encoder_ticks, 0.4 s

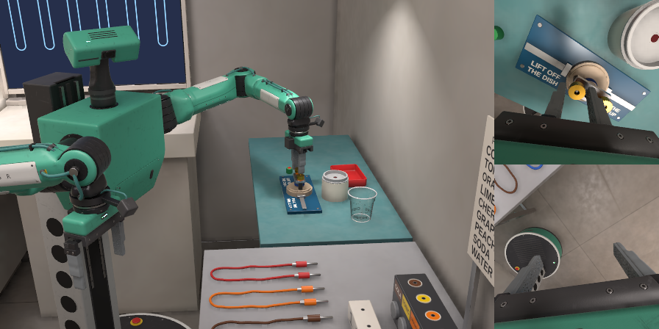R joints 12 109 1 106 112 -97 15, 424 -549 255, 0 0 -100, 0 -100 0, 110. L joints 103 71 -102 112 94 -88 88, 514 391 90, 0 -1 -100, 73 -69 1, 32. Torso joints 567. Base. Camera 1022 -1252 812, -36 85 -38, 92 38 -2
2181,3291,2062,3250,3322,942,2223,110,3224,2851,883,3325,3119,1046,3046,32,567,0,0,2048

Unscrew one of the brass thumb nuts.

2181,3292,2063,3250,3323,941,2223,110,3231,2848,875,3324,3121,1045,2447,32,567,0,0,2048
